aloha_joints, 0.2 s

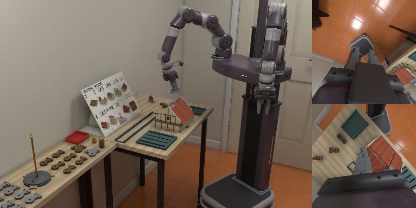R joints 16 39 21 97 -4 45 -4, 354 -285 212, -37 6 -93, 15 99 0, 2. L joints 30 14 35 108 0 25 13, 331 345 259, -3 -2 -100, 68 -73 -1, 28. Torso joints 860. Base. Camera 1748 1300 948, -57 -73 -37, -79 62 0
[0.525, 0.240, 0.604, 1.887, 0.000, 0.443, 0.228, 0.30, 0.281, 0.687, 0.359, 1.701, -0.072, 0.780, -0.069, 0.02, 0.860, 0.000, 0.000, 0.000]

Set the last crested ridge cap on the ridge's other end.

[0.526, 0.240, 0.604, 1.887, 0.001, 0.444, 0.227, 0.30, 0.167, 0.667, 0.379, 1.733, -0.166, 0.749, -0.161, 0.00, 0.860, 0.000, 0.000, 0.000]
